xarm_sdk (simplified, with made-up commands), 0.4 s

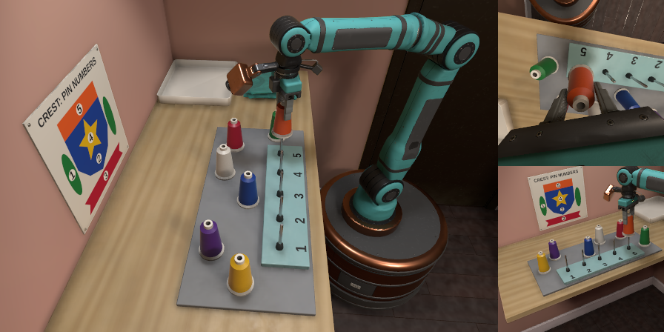R 534 -4 201, 0 1 -100, 0 100 1, 48. Camera 900 783 787, -23 -69 -69, -95 31 0
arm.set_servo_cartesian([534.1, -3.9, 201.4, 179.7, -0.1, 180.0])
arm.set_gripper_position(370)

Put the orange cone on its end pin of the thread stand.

arm.set_servo_cartesian([533.9, -3.3, 118.6, 179.8, -0.1, 180.0])
arm.set_gripper_position(293)
